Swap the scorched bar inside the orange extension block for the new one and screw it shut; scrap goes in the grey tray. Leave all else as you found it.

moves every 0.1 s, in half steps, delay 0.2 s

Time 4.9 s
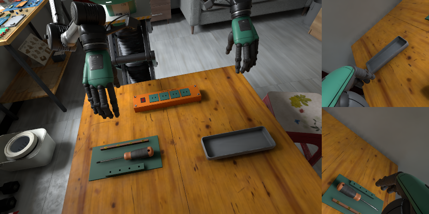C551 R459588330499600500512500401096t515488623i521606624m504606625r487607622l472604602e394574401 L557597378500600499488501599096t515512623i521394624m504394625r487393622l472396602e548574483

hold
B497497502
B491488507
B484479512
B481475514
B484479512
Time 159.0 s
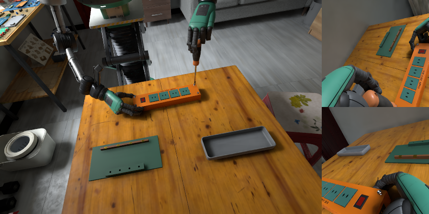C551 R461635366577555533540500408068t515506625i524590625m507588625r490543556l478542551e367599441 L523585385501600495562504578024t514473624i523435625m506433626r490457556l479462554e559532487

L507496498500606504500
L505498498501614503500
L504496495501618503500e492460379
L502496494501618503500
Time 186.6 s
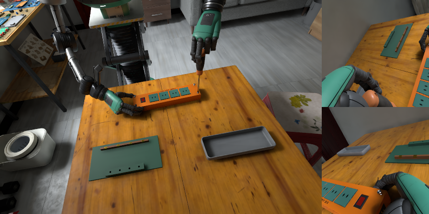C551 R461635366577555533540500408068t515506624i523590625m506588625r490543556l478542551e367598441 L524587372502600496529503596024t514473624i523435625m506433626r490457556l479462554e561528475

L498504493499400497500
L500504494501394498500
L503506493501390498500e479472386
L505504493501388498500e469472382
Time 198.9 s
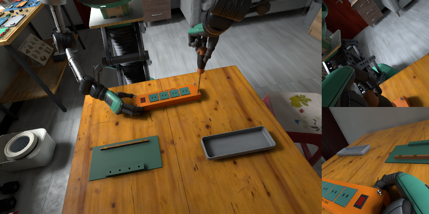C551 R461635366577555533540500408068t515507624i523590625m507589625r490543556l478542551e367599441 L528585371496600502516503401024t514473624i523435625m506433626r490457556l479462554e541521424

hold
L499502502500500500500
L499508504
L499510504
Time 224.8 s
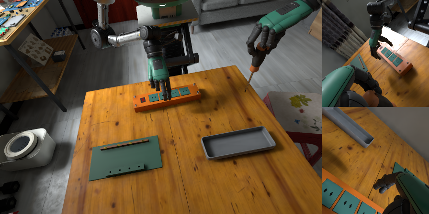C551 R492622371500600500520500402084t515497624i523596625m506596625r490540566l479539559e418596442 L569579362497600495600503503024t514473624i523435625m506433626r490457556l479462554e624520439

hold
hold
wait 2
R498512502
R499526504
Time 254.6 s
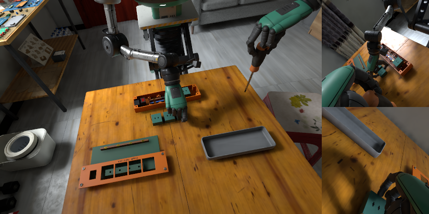C551 R507639350500600500520500402027t515518607i516575608m507545563r490542556l478541551e435599427 L569579362497600495600503503024t514473624i523435625m506433626r490457556l479462554e624520439

Rt501496502i500503500
Rt501498500i499503501m500499503r500499502l500499502
Rt501499500m500499506r500499503l500499503
Rm500500506r500499507l501498504
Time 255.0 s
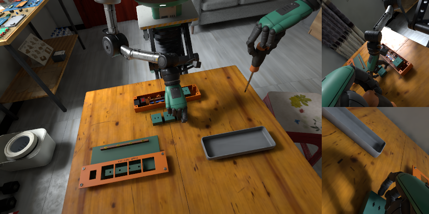C551 R507639350500600500520500402032t515514608i516579608m507545563r490542556l478541552e435599427 L569578362497600495600503503024t514473624i523435625m506433626r490457556l479462554e624520439

R500488500m500500506l501499505
R500468500m500500505
R500448502m500499504r500500502l500500503
R503434508r500500502
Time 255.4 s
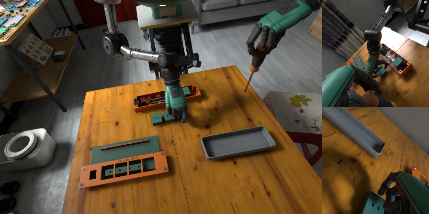C551 R507635350500600500520500402032t516514608i515580609m507544572r490541563l479539558e435599427 L569579362497600495600503503024t514473624i523435625m506433626r490457556l479462554e624520439

R506444531r500500502
R513472565l501500501
R518498592e488506546
R519506600
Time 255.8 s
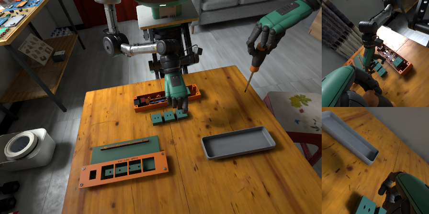C551 R508626356500600500520500402032t516514608i515580609m507543574r490541565l478539559e436600429 L569579362497600495600503503024t514473624i523435625m506433626r490457556l479462554e624520439

R518512590
R513518569
R508518543
hold
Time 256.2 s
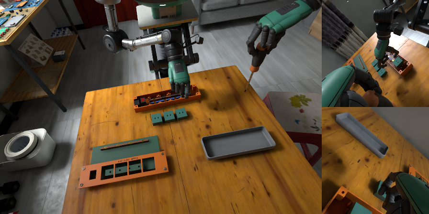C551 R512628374500600500520500402032t516514608i515580609m507543574r490541566l479539559e433600439 L569578362497600495600503503024t514473624i523435625m506433626r490457556l479462554e624520439

hold
R500500500
hold
R500504500
R500510500500498500500
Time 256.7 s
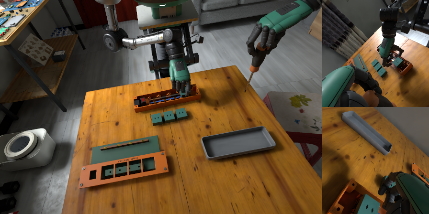C551 R512629376500600500520500402032t516514608i515580609m507543574r490541566l479539559e433600440 L569579362497600495600503503024t514473624i523435625m506433626r490457556l479462554e624520439

R500516500
R500518500
R500520500
R498520500
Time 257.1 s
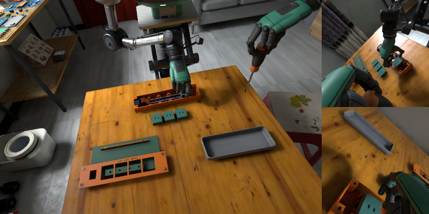C551 R512632376500600500521500402032t516514608i515580609m507543574r490541566l479539559e433600440 L569579362497600495600503503024t514473624i523435625m506433626r490457556l479462554e624520439

R498514500
Ri500500501
hold
R498510500
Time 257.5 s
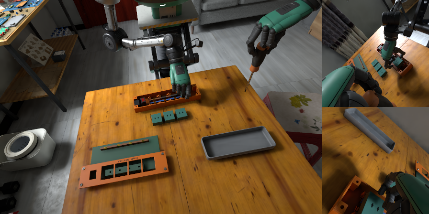C551 R512634376500600500521500402031t516515608i516579608m507543574r490541566l479539559e432600441 L569578363497600495600503503024t514473624i523435625m506433626r490457556l479462554e624520439

hold
Rt501505499i501495500
hold
hold
Rt499498500i500495500
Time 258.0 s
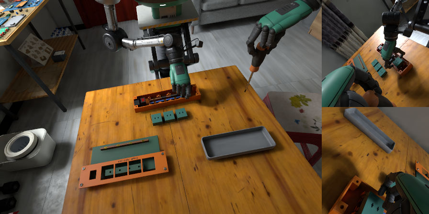C551 R512634376500600500521500402027t516517607i516575607m507543574r490541566l479539559e432600441 L569579363497600495600503503024t514473624i523435625m506433626r490457556l479462554e624520439

hold
Rt499500500i500501500
Rt500504499i500499499l500500499
Rt501507498i501495498m500500497r500500497l500500497
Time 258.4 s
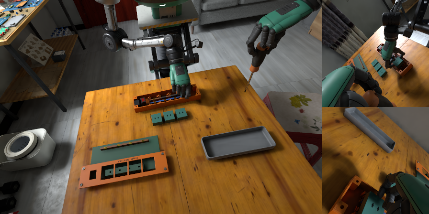C551 R512634376500600500521500402026t516517607i516573607m507543574r490541566l479539559e432600441 L569579362497600495600503503024t514473624i523435625m506433626r490457556l479462554e624520439

Rt500508499i501492498
Rm500500497r500500497l501501497
R500502500t500506499m500500497r500500497l501501498
R500494500m500500497l501501498
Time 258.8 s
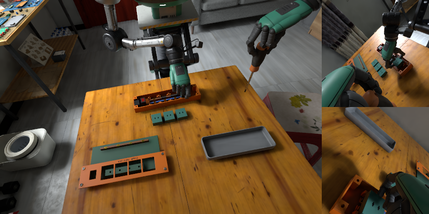C551 R512634376500600500521500402024t516519606i517573607m507543570r490541562l479540556e432600441 L569578362497600495600503503024t514473624i523435625m506433626r490457556l479462554e624520439

R500484500m500500497r500500497l500500498
R500470500
R503464490m500500497r500501497l500500498
R508464471e513500462
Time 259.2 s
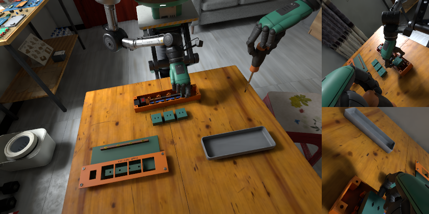C551 R512632376500600500521500402024t516519607i517573607m507543567r490540559l479540554e433600441 L569579362497600495600503503024t514473624i523435625m506433626r490457556l479462554e624520439

R517472447e515498431
R524486424m500501498r500501498l500501499e516492407
R527498414e520486407
R525504412e517478411
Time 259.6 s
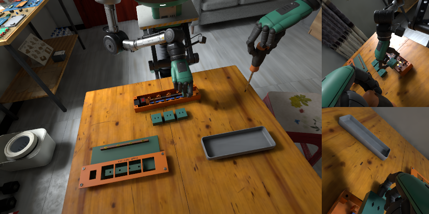C551 R515626367500600500521500402024t516519607i517573607m507544564r490542557l478540552e436600429 L569579362497600495600503503024t514473624i523435625m506433626r490457556l479462554e624520439

R519516431e510480434
R511532460e504490467
R504544485e499500496
R500544498e497502508
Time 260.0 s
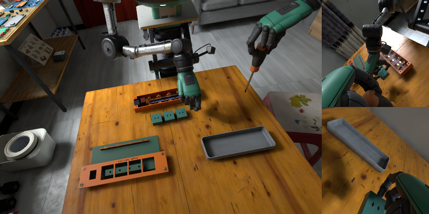C551 R519631352499600500521501402024t516519607i517573607m507544563r490542556l478541551e439596415 L569579362497600495600503503024t514473624i523435625m506433626r490457556l479462554e624520439

R498538500e497502508
R498528500e497502506
R500516500e499502504
Re500500502
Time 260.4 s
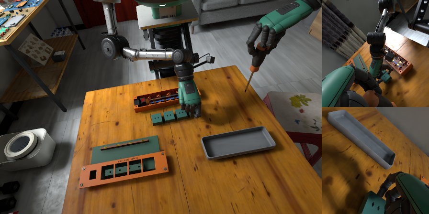C551 R519638352499600500521500402024t516519607i517573607m507544563r490542556l478541551e438597416 L569578362497600495600503503024t514473624i523435625m506433626r490457556l479462554e624520439

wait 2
Rt500505499i501494498m500501499r500501500
Rt500502500i500498500m500501500
Rt500499500i500501500m500499500r500499500
Ri500501500m500499501r500499500
Rt499498501i500502500
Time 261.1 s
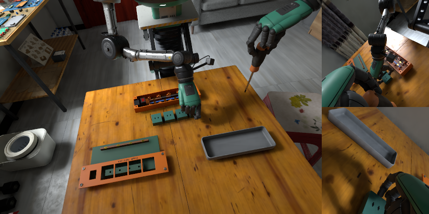C551 R520638352500600500521500402027t516518607i516575608m507544564r490542556l478541552e438597417 L569579362497600495600503503024t514473624i523435625m506433626r490457556l479462554e624520439

Rt499497501i500502500
Rt499496503i499503500
Rt500497501i499503501m500500502r500500502l500500502
R500498500t500499500m500499506r500500504
R500484500m500499507r500499503l501498505
R500468500m500500506r500499506l500499503
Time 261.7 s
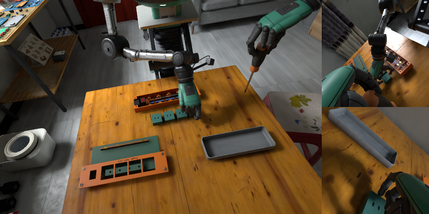C551 R519639352500600500521500402032t515514609i516579608m507544566r490542558l478541553e438597417 L569579362497600495600503503024t514473624i523435625m506433626r490457556l479462554e624520439

R500454500m500501504l500500503
R500448502m500501503r500500504l500500502
R500450502
R500460500r500500502l500500501
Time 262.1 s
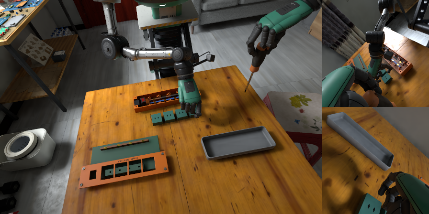C551 R519630352500600500521500402032t515514608i516579609m507544573r490541564l478540557e439596416 L569578362497600495600503503024t514473624i523435625m506433626r490457556l479462554e624520439

R500476500l500500501
R500490500
Rl501499501
hold
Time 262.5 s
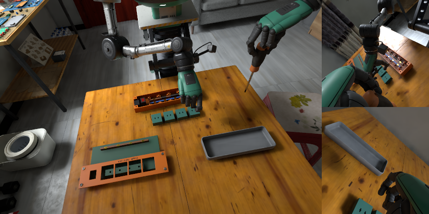C551 R520625352500600500521500402032t515514608i516579609m507544574r490540566l478540558e439596414 L569579362497600495600503503024t514473624i523435625m506433626r490457556l479462554e624520439

Ri500501501
Rt501499503i500503505m499499504
Rt503492511i502512513m499505523
Rt500483515i504520514m498528544
Rt499478510i506519508m497552542
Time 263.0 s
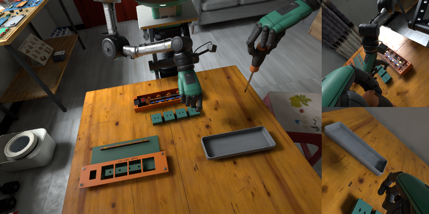C551 R520625352500600500521500402037t517512613i516585616m507543583r490540566l479539559e439596414 L569579362497600495600503503024t514473624i523435625m506433626r490457556l479462554e624520439

Rt498483503i506512502m501554525
Rt500492500i504505500m503532506
Rt499497499m503515500
hold
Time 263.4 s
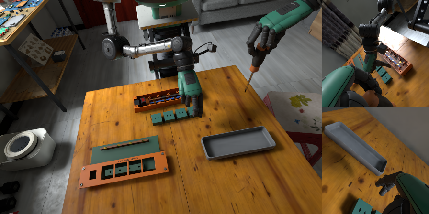C551 R520625352500600500521500402096t516489623i523606624m505601626r490540566l479539559e439596414 L569579362497600495600503503024t514473624i523435625m506433626r490457556l479462554e624520439

hold
Rt500499500m500501500
R498498502500498500500t500509502i500496501m500496500
R491498507502486502500t500515502i500491501m500491500
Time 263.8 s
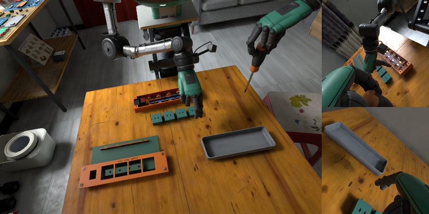C551 R520625352500600500521500402096t515488623i523606624m507606625r490540566l479539559e439596414 L569579362497600495600503503024t514473624i523435625m506433626r490457556l479462554e624520439

R484496514503472504500t500515501i500488501m500488500
R478496517503464504500t500510500i500488500m500488500e450490490
R478496519503462504500t500509500i500489500m500488500
R476496517504462503500t500512500i500489500m500488500
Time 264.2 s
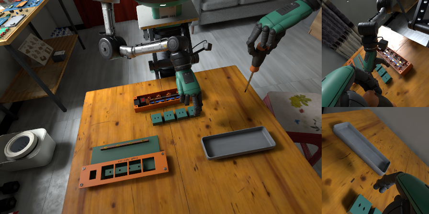C551 R517625355498600501536502407073t515505625i523592626m507593625r490540566l479539559e433595414 L569579362497600495600503503024t514473624i523435625m506433626r490457556l479462554e624520439

R478494519504462503500t500505500i501489500m500488500
R478496519503462506500t500503500i500496500m500495500
R478496519503462506500t500502500i500496500m500496500
R478496519504462503500
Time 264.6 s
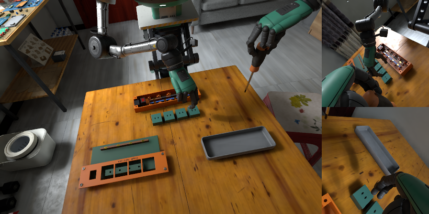C551 R512624359494600502560506420051t515513625i524580626m507580626r490540566l479539559e424592412 L569579362497600495600503503024t514473624i523435625m506433626r490457556l479462554e624520439

R478496517504462503500t500499500i500499500m500499500
R478496519505462505500t500505499i500497499m500496499r500500499
R478496519505462505500t500500499i500499500m500499500r499500500
R478496519504462503500t500501500
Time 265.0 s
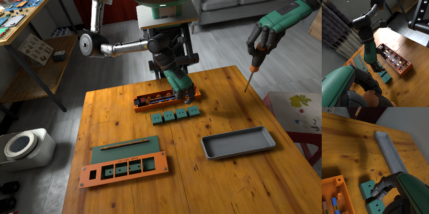C551 R507623363489599502581511442045t515517624i523576625m507576625r490540566l479539559e417588410 L569579362497600495600503503024t514473624i523435625m506433626r490457556l479462554e624520439

R478496519503464504500
R478496519503464506500
R478496519505462505500
R478496519505462505500
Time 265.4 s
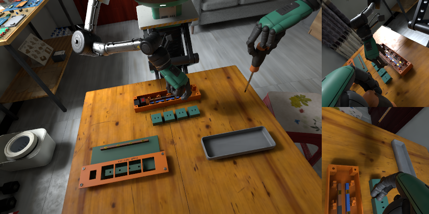C551 R502623367485599501593515466046t515516625i524577626m507577625r490540566l479539559e411585408 L569578362497600495600503503024t514473624i523435625m506433626r490457556l479462554e624520439

R478496519504462503500
R478496519503462504500
R477498521505462505500
R477500521505462505500
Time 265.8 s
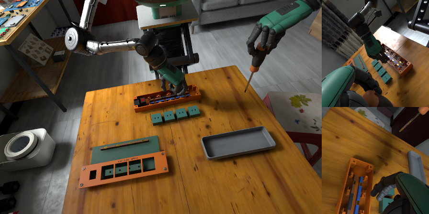C551 R498622370482598499598517489046t515516625i524577626m507577625r490540566l479539559e407581406 L569579362497600495600503503024t514473624i523435625m506433626r490457556l479462554e624520439

R480504519505464505500
R482516516503470504500
R485526512503478504500
R491532507502488502500
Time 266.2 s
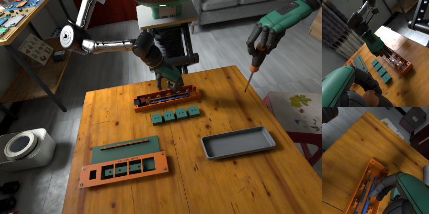C551 R493624374479598496596521516046t515516625i524577626m507577625r490540566l479539559e405578405 L569579362497600495600503503024t514473624i523435625m506433626r490457556l479462554e624520439

R498528502
R500516502500498500500
R500504500
hold
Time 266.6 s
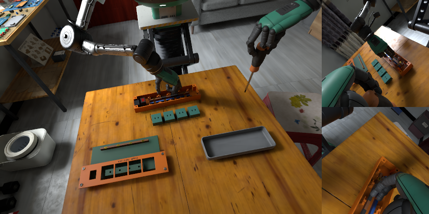C551 R493629375479598496595522520046t515516625i524577626m507577625r490540566l479539559e405579405 L569579362497600495600503503024t514473624i523435625m506433626r490457556l479462554e624520439

hold
R498508500
R498516500500498500500
R498520502
R500516500
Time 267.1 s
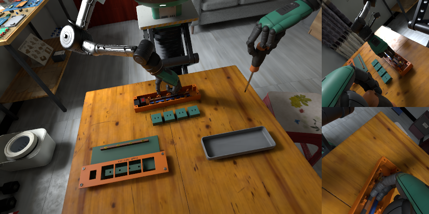C551 R493630375479598496595522520046t515516625i524577626m507577625r490540566l479539559e405579406 L569579362497600495600503503024t514473624i523435625m506433626r490457556l479462554e624520439

R500510500
R500506500
R500506500
R500506500
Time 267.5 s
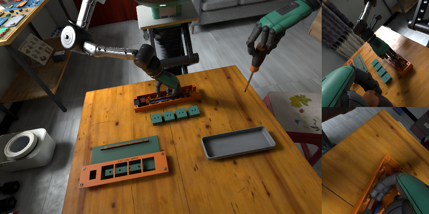C551 R493633375479598496595522521046t515516625i524577626m507577625r490540566l479539559e406580406 L569579362497600495600503503024t514473624i523435625m506433626r490457556l479462554e624520439

R498508500i500501500
R498508500
R498510500i500502500m500502500
R498510500
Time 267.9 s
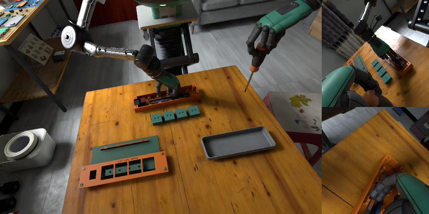C551 R493633375479598496595521521045t515516625i524576625m506576625r490540566l479539559e406580406 L569578362497600495600503503024t514473624i523435625m506433626r490457556l479462554e624520439

R498510500
R500506500500500502500m500502501
hold
Ri499501500
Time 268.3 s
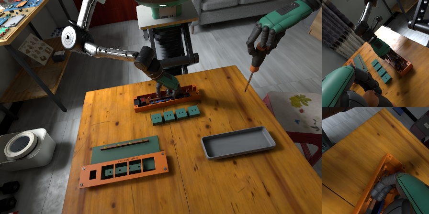C551 R493635375479598496595521521046t515516625i524577625m506577625r490540566l479539559e406580407 L569579362497600495600503503024t514473624i523435625m506433626r490457556l479462554e624520439

hold
Rm501502501
R498502500
R498498500
R498492500m501502500
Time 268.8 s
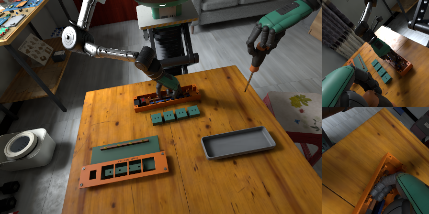C551 R493635375479598496595522521046t515516625i524578625m506577625r490540566l479539559e406580407 L569578362497600495600503503024t514473624i523435625m506433626r490457556l479462554e624520439

R500486500m501502500
R500480500
R500472500i499499500
R500464500m501500500
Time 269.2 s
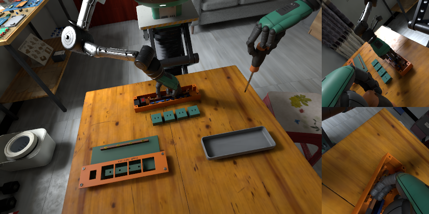C551 R493633375478598496595522521047t515516625i524579625m506579626r490540566l479539559e406580406 L569579362497600495600503503024t514473624i523435625m506433626r490457556l479462554e624520439

R500460500
R500464500i499499500m501499500
R500476500i499498500
Rm501499500
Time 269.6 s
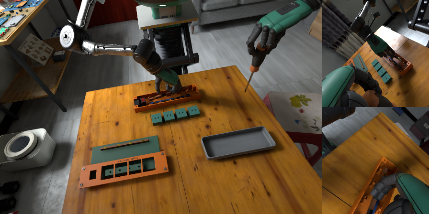C551 R492626375478598496595522521047t515516625i524578625m506579626r490540566l479539559e405578405 L569578362497600495600503503024t514473624i523435625m506433626r490457556l479462554e624520439

hold
hold
R505480495m501499500
R512464486498500498500
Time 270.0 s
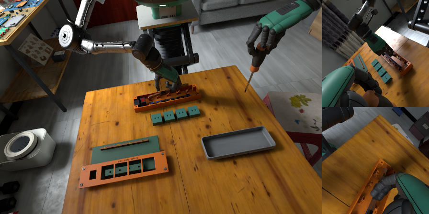C551 R492624375478598496595522521046t515516625i524577625m506578626r490540566l479539559e405578404 L569579362497600495600503503024t514473624i523435625m506433626r490457556l479462554e624520439

R534466467492502497500
R552484447486502498500m500499499
R562494435484502498500i498500500
R564498433481502496500
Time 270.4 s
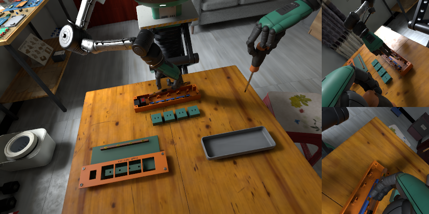C551 R497619370479598492596522520046t515516625i524577625m506577626r490540566l479539559e411578399 L569578362497600495600503503024t514473624i523435625m506433626r490457556l479462554e624520439

R564498433481502496500m501500500
R564498433481502496500
R564498431481502494500
R564500431481500494500i500501500m501500500
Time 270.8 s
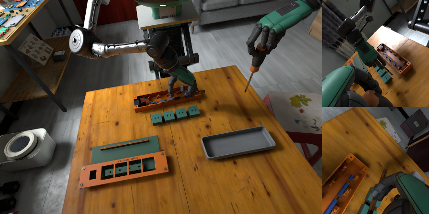C551 R512618354481596480596522515046t515516625i523577626m506577625r490540566l479539559e424579392 L569578362497600495600503503024t514473624i523435625m506433626r490457556l479462554e624520439

R564500431481500496500
R566500433481502496500i500501499
R566498433481502494500
R564498433481502494500m501500500
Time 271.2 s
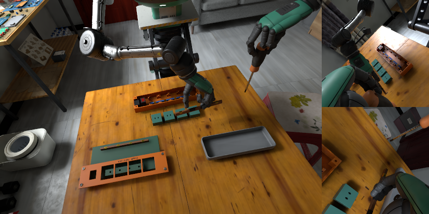C551 R523618341483594470597522513046t515516625i524577625m506577625r490540566l479539559e437577387 L569579362497600495600503503024t514473624i523435625m506433626r490457556l479462554e624520439

R564500431479502495500i499500500
R564502431479502497500
R562504433481502496500
R558508438483502496500i499500501
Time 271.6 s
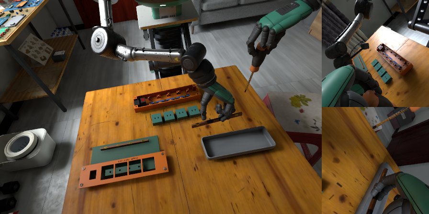C551 R537618327485590458598521508046t515516625i524578625m506578625r490540566l479539559e451573384 L569578362497600495600503503024t514473624i523435625m506433626r490457556l479462554e624520439

R544522454485500496500m501499500
R528538470489500495500e536486499
R512546486e518488498
R505544493e509490495
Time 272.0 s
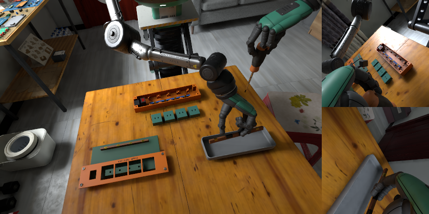C551 R547621316486585450598520506046t515516625i524578626m506578625r490540566l479539559e462569383 L569579362497600495600503503024t514473624i523435625m506433626r490457556l479462554e624520439

R500542498e506494497
R498540500i499499500e506496497
R498532500e506494499
R498522500e506496499
